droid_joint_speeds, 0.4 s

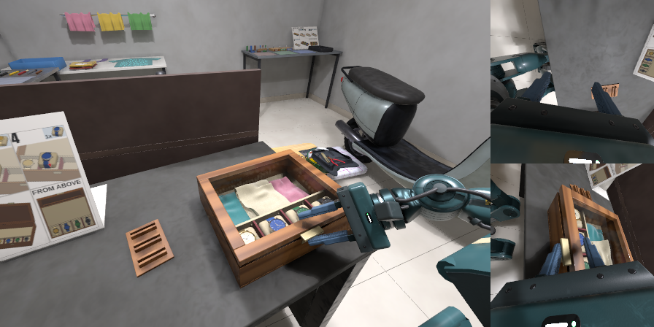R joints 80 111 -99 139 -48 33 -121, 307 -250 105, 43 74 -52, 72 8 69, 42. L joints 147 69 -123 134 -60 90 140, 296 249 201, 1 -7 -100, 98 -18 2, 80. Torso joints 257. Base. Head -22 36. Camera 111 -32 451, 76 -30 -58, -37 -93 0

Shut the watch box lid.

[0.00, 0.00, -0.04, -0.01, 0.01, -0.01, -0.06, 0.62, 0.00, 0.00, 0.00, 0.00, 0.00, 0.00, 0.00, 0.27, 0.000, 0.000, 0.000, 0.000, 0.00, 0.00]
